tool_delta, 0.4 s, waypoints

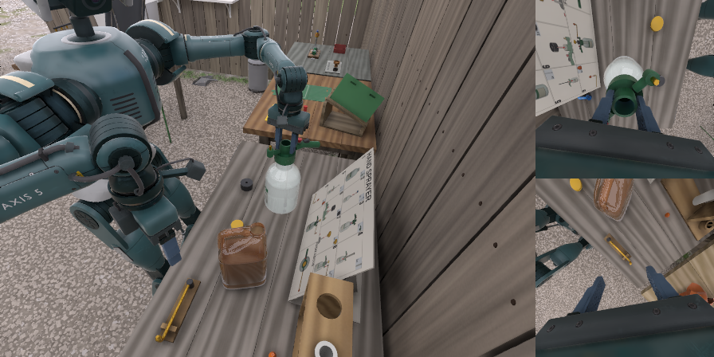R -173 408 272, 0 100 1, 71 1 -70, 73. L 70 485 673, -1 100 0, -87 0 49, 37. Base. Camera 746, 2 68 74, 100 -3 0

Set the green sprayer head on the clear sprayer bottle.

R501500500500500500500 L500497504500500527491 B500500500
